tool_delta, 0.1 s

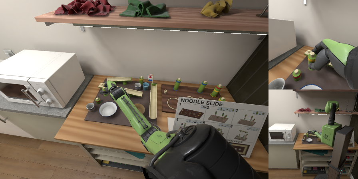R -209 569 567, -56 79 25, 3 -29 96, 30, tips 14 24 124, 24 69 126, 6 68 125, -10 42 56. Base. Head -40 45. Camera 693, 0 70 71, 100 0 0

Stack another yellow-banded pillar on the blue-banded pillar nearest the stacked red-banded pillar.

R504516453497499505485t502520495i499489497m499492497r499501499 B500500500
